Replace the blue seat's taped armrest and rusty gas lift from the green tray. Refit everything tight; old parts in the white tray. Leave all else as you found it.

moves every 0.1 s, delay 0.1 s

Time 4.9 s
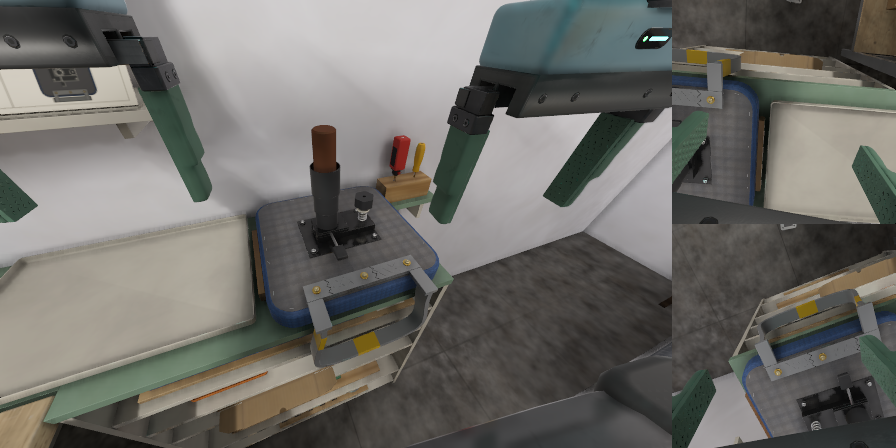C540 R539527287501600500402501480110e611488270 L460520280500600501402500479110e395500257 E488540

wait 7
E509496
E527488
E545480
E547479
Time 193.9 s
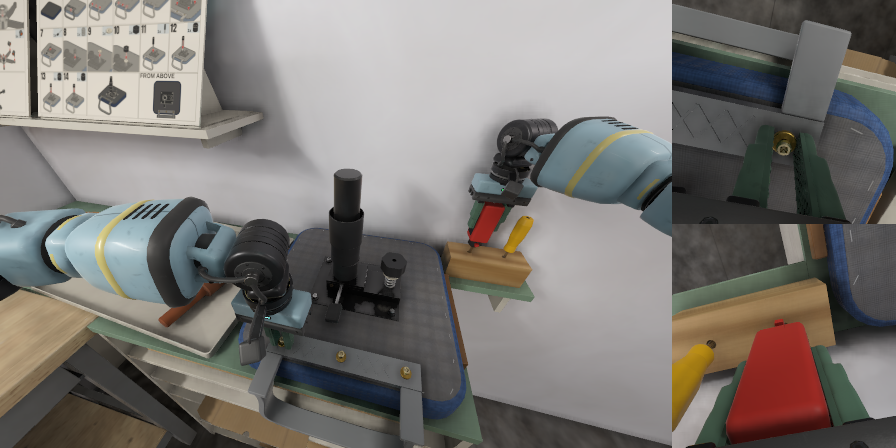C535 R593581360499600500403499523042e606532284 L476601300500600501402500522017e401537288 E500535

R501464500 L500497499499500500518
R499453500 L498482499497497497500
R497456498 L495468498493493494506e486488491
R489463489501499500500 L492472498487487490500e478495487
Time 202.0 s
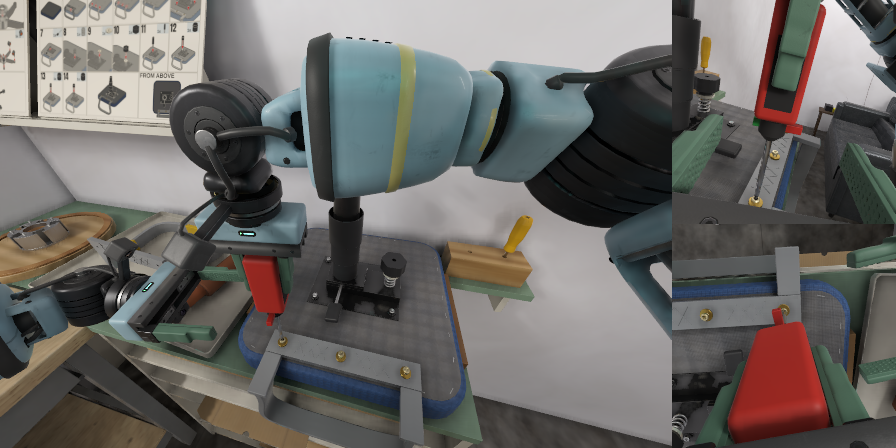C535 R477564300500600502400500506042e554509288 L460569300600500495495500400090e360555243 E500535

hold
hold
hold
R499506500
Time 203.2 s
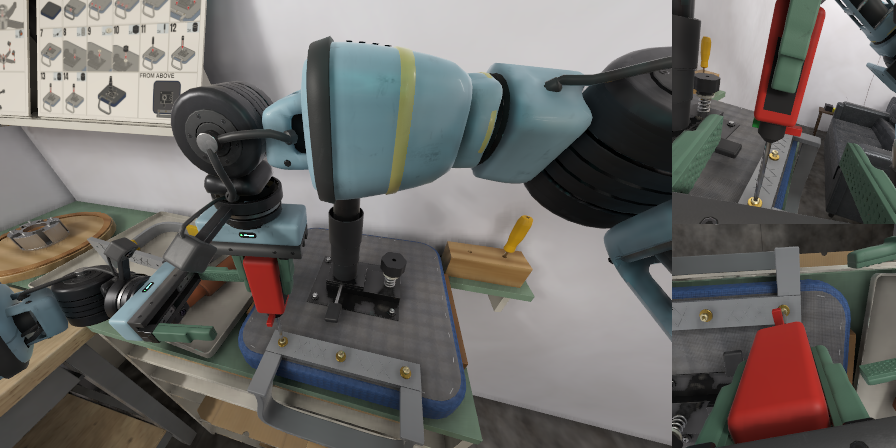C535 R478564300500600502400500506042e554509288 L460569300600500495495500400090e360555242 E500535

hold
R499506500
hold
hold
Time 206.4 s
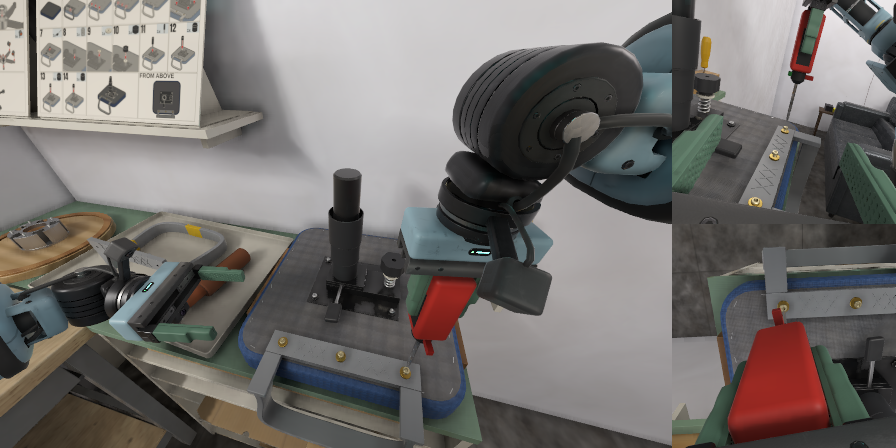C535 R531559287500600501400500504042e608509275 L461569300600500495495500400090e360555242 E500535

R501499500
R501499500
R501499500
hold
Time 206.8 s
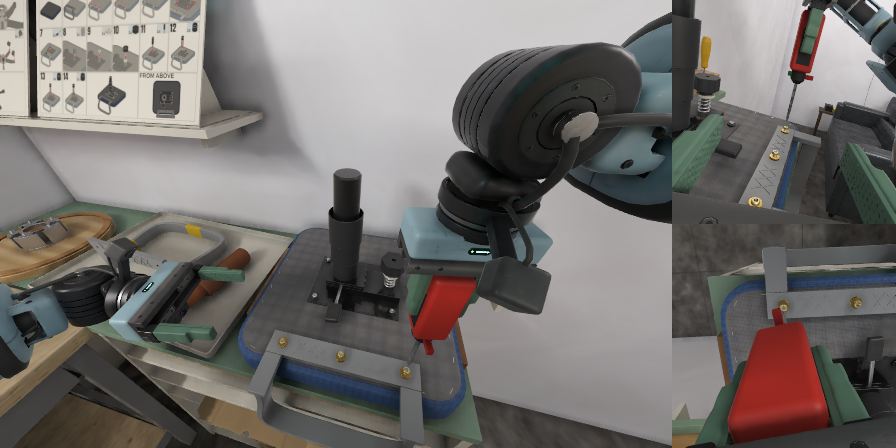C535 R531559287500600501400500504042e608510274 L460569300600500495495500400090e360555242 E500535

hold
R500504499
R500509498
R500507498
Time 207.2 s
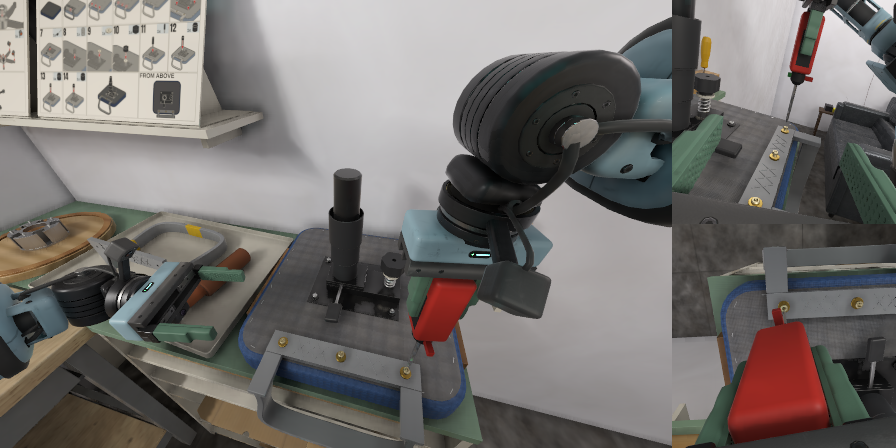C535 R531561287500600501400500504042e608511275 L460569300600500495495500400090e360555242 E500535

R500502499
R500506500
R500511500
R500509500
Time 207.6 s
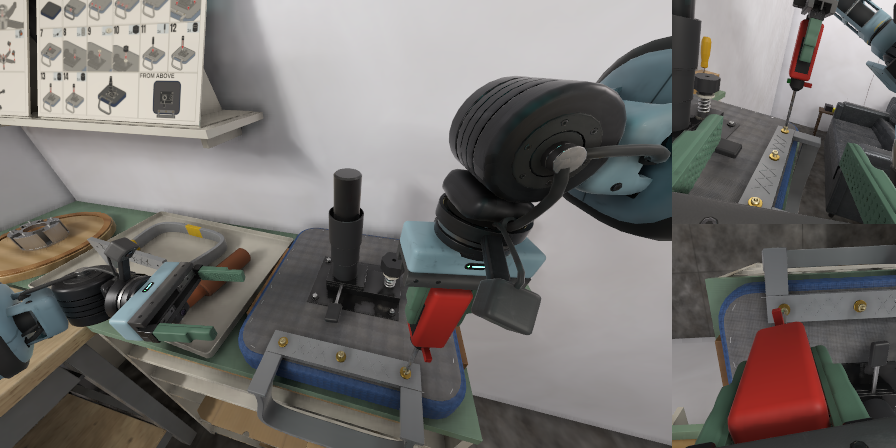C535 R531563287499600501400499504042e609512275 L460569300600500495495500400090e360555243 E500535

hold
hold
hold
hold
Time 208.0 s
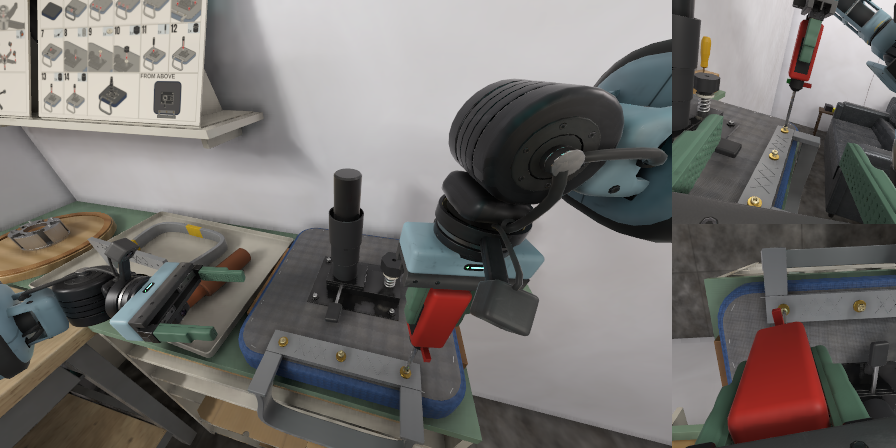C535 R531563287500600502400500504042e608512276 L460569300600500495495500400090e360555243 E500535

hold
hold
R500507500
R500506500
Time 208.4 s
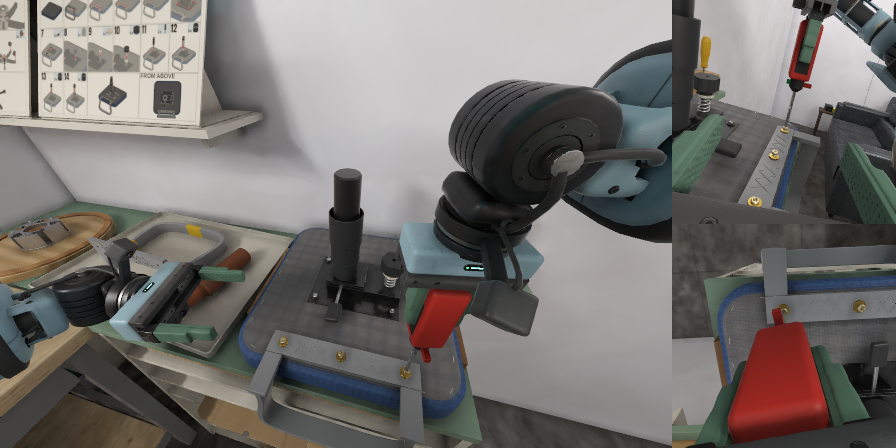C535 R531563287500600502400500504042e608512276 L461569300600500495495500400090e360555243 E500535

hold
R501505500
hold
hold
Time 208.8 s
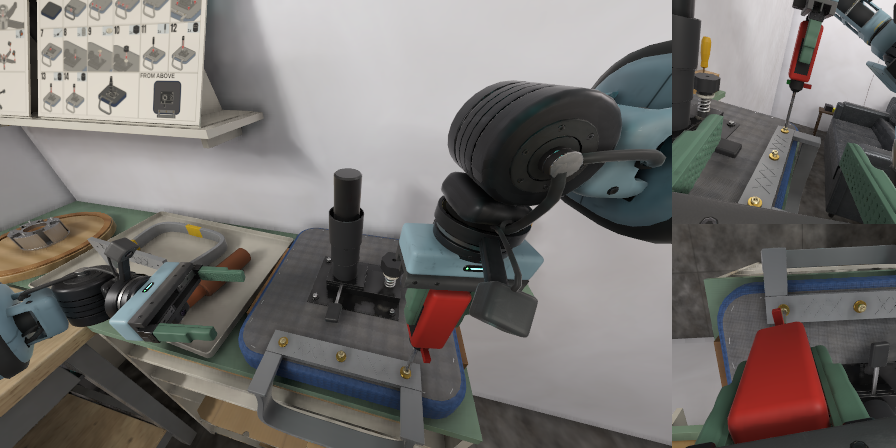C535 R531563287499600501400499504042e608512276 L461569300600500495495500400090e360555243 E500535

hold
hold
hold
hold
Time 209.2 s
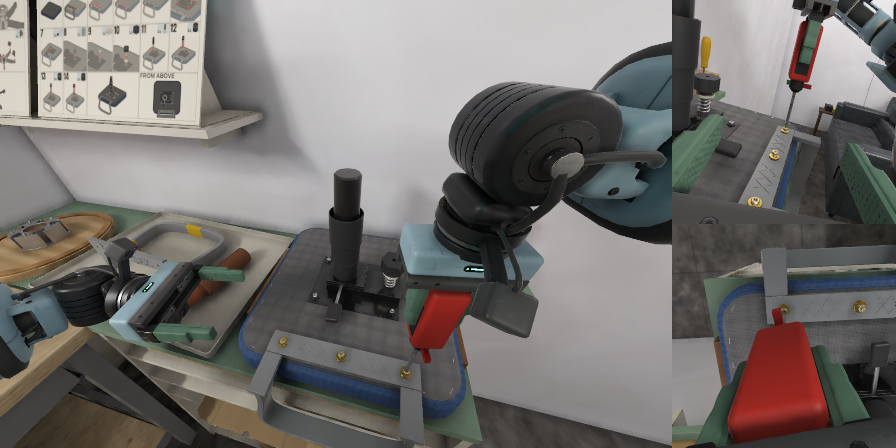C535 R531563287499600501400499504042e608512276 L460569300600500495495500400090e360555243 E500535

R500505500
R500506500
hold
hold
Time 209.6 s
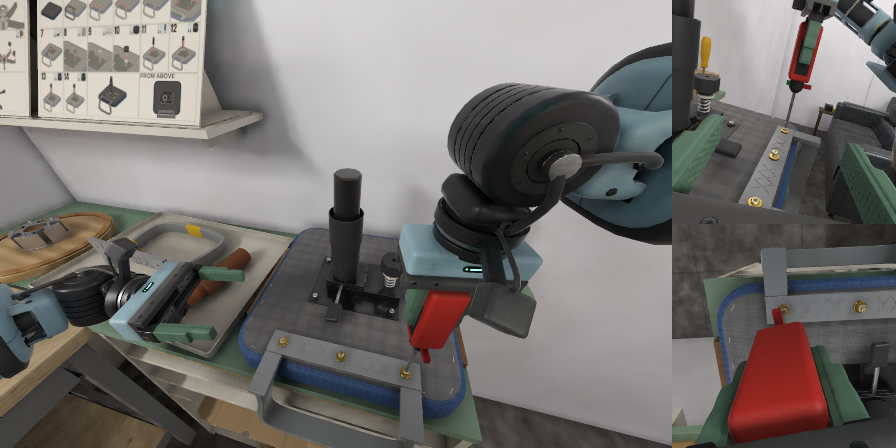C535 R531564287500600502400500504042e608512276 L460569300600500495495500400090e360555243 E500535

hold
hold
hold
hold
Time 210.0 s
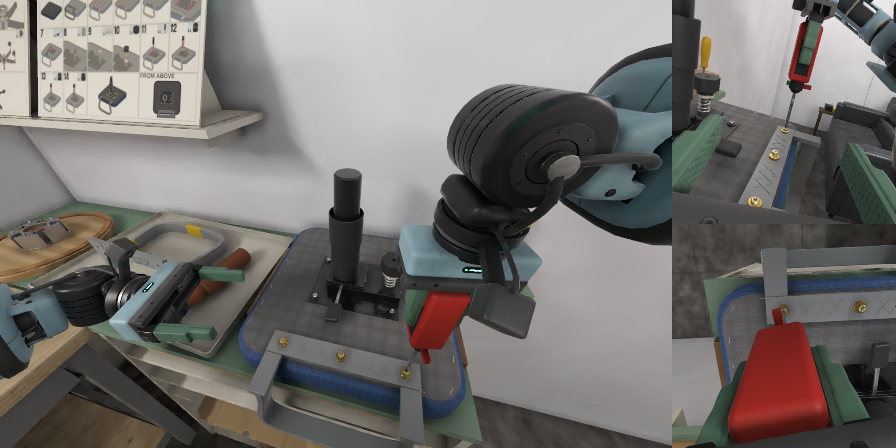C535 R531564287500600501400500504042e608512276 L460569300600500495495500400090e360555243 E500535

R501506500
hold
hold
hold
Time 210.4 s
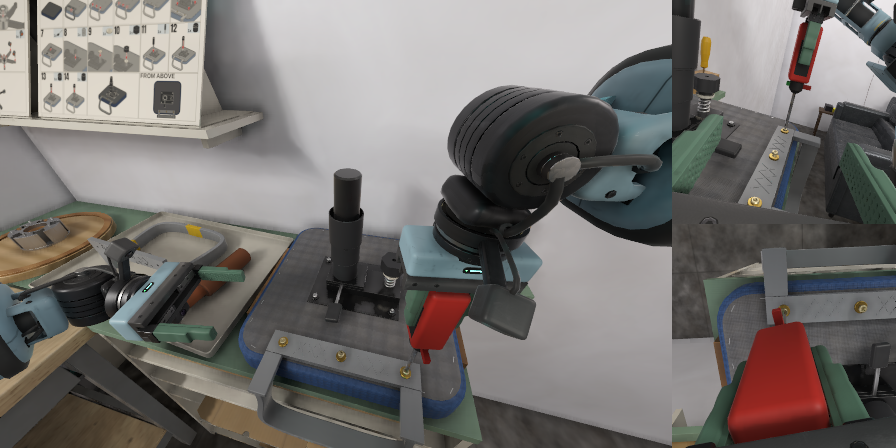C535 R531564287499600501400499504042e608512276 L460569300600500495495500400090e360555243 E500535

hold
hold
hold
hold
